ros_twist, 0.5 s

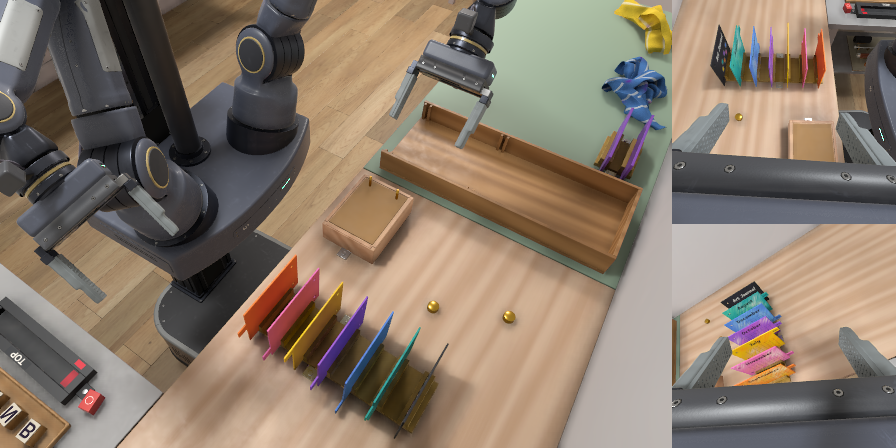R 249 -337 336, 79 -4 -61, -29 -90 -33, 110. L 455 99 322, -6 -73 -68, -100 10 -2, 110. Base. Camera 637 -486 849, -31 51 -80, 85 52 0

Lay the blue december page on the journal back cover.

right_twist: {linear: {x: -0.003, y: 0.005, z: 0.002}, angular: {x: 0.00, y: 0.00, z: 0.00}}
right_gripper: {position: 0.110}
left_twist: {linear: {x: -0.003, y: 0.005, z: 0.001}, angular: {x: 0.00, y: 0.00, z: 0.00}}
left_gripper: {position: 0.110}
cmd_vel: {linear: {x: 0.020, y: -0.028}, angular: {z: 0.003}}
